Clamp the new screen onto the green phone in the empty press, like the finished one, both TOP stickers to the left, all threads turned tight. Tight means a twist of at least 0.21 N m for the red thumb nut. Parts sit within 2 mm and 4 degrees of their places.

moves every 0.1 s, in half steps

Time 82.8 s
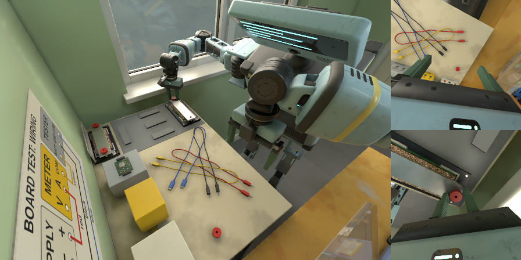C544 R473644462500600501405500530035e517586525 L540600326500600500567500426110e608556293

R500500500500400500500
R500500500500438500500
R500500500500478500500
R500500500500496500500
hold
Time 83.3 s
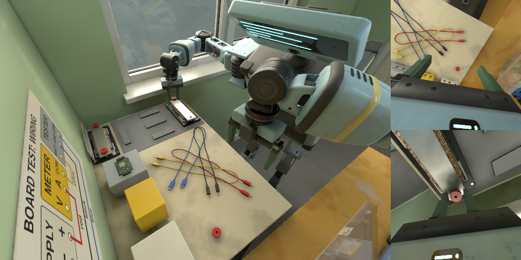C544 R473644462500600501404500472035e517586525 L540600326500600500567500426110e608556293

R500500500500500500481
hold
hold
hold
R500500500500508500500
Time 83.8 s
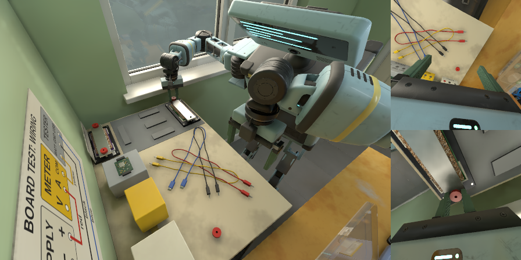C544 R473644462500600501404500473026e517586525 L540600326500600500567500426110e608556293

R500500500500548500500
R500500500500590500500e500504500
R500500500502610501500
R500500500502612501500
R500500500502612501500e498504499
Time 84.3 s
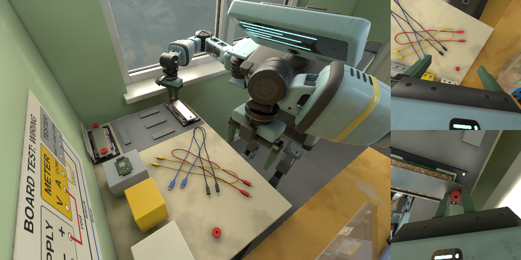C544 R473644462501600501417500556026e517586525 L540600326500600500567500426110e608556293

R500500500502614501500
R500500500502614501500
R502500501504614501500
R502500501504612501500e497502497
R503500499504612501500
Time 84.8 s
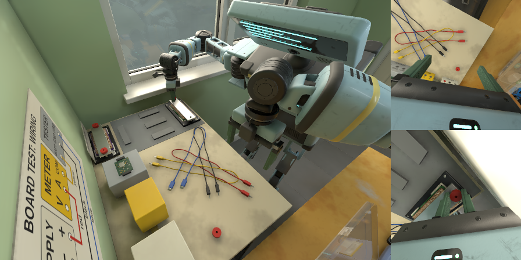C544 R473644462501600500509500600026e517586525 L539600326500600500567500426110e608556293

R503500499502614501500
R503500499502614501500e500500500
R501500498503614499500
R501500498503614499500
R499500497502616501500e498500499
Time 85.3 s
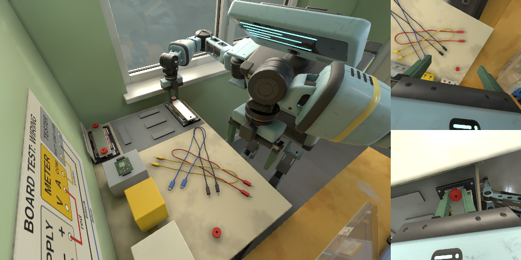C544 R473644462501600500591499542028e517585525 L540599326500600500567500426110e608556293

R501500498502610501500
R500500500500568500500
R499500502500526500500
hold
hold
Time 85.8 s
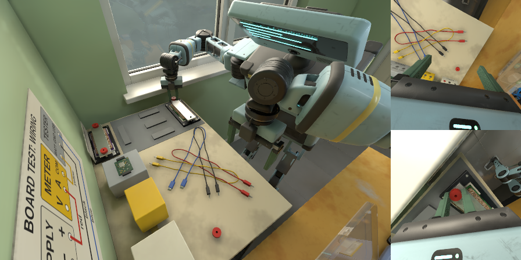C544 R473644462500600500600500502027e517585525 L540600326500600500568500426110e608556293

R500500500500530500500
R500500500502556501500e498504499
R500500500502542501500
hold
hold
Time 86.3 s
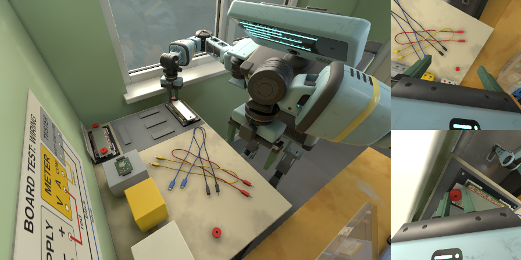C544 R473644462500600500597500477027e517586525 L540600326500600500567500426110e608556293

R500500500498502499515
hold
hold
hold
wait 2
R500480500
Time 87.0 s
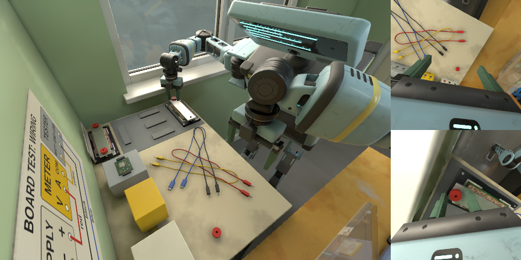C544 R473644462500600499597500476042e518586526 L540600326500600500567500426110e608556293

R500460500
R500454500
R500458500
R500474500
hold
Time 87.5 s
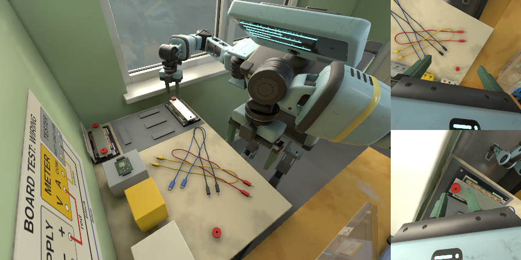C544 R473635462500600499597500476042e518585526 L540600326500600500567500426110e608556293

hold
hold
B499500504
B495501515
R500500500 B490502531
B485504547
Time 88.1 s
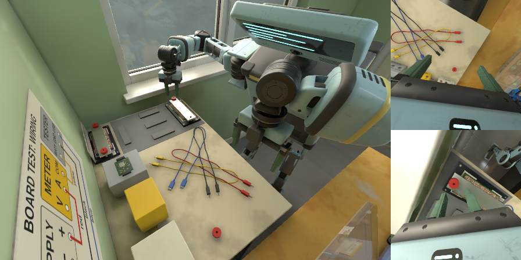C544 R473635457500600499598500480042e514585522 L545600324500600500571500429110e615556294

B482504559
B479504566
B478505568
B479505567
B481504561
